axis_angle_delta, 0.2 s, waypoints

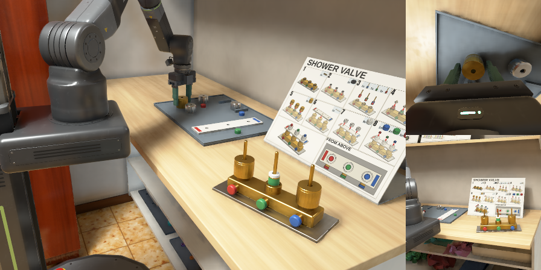R 458 373 834, -1 0 -100, 89 45 -1, 60. Base. Camera 53 -951 1258, 33 86 -38, 94 -34 2

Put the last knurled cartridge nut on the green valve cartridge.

position: 0.0 0.0 0.0; gripper: 3.9
base: 0.0 0.0 0.0
